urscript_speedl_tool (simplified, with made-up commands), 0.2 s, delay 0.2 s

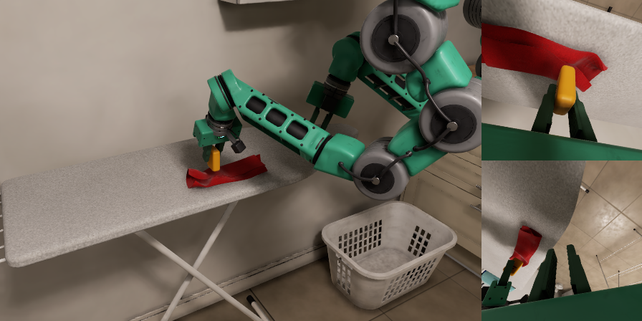R 192 459 997, -34 94 -2, 91 33 -24, 20. L -82 511 973, -21 91 37, -88 -1 -48, 21. Base. Camera 1453, 0 47 88, 100 0 0

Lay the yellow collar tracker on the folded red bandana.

right: speedl(in_tool([0.000, 0.000, 0.000, 0.00, 0.00, 0.00]), a=5)
right: rq_move(207)
left: speedl(in_tool([0.024, -0.046, 0.046, 0.00, 0.00, 0.00]), a=5)
left: rq_move(217)
set_base([0.000, 0.000, 0.00])
